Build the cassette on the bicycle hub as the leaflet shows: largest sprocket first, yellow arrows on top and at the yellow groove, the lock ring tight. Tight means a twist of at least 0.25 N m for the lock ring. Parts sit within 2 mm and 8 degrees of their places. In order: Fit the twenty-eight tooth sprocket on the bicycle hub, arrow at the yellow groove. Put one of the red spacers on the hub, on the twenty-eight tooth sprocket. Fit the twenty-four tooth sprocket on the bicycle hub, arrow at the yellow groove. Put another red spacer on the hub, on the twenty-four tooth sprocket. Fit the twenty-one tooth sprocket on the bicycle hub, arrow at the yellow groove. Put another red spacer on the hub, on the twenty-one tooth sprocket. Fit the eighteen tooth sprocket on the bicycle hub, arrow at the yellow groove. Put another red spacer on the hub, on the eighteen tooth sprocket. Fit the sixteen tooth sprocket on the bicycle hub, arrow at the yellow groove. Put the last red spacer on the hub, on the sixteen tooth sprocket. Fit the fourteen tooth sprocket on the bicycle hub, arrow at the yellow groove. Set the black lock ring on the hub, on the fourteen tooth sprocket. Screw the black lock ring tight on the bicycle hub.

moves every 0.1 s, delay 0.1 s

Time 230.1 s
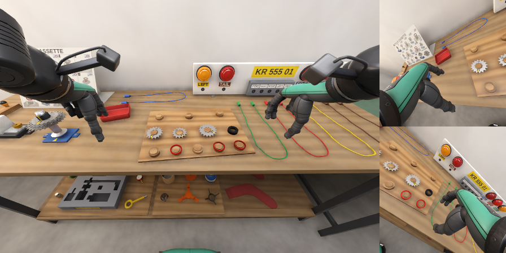C542 R557553314500600501492499600060t515509625i524585626m506585625r490540566l478539560e624528238 L437553314499600501542501409091t515507624i524403627m506399625r490460566l478461559e375513245 E500533

B497464500
B497468500
B497473500
B498478500
B499484500
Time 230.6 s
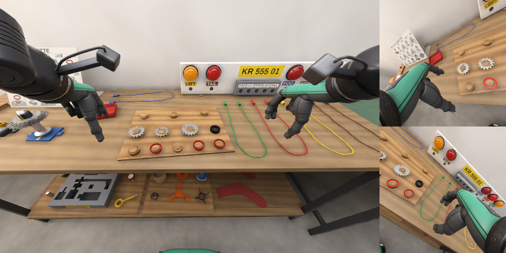C542 R557553314500600501492499600060t515509625i524585626m506585625r490540566l478539560e624528238 L437553314499600501542501409091t515507624i524403627m506399625r490460566l478461559e375513245 E500533

B499489500
hold
hold
hold
hold
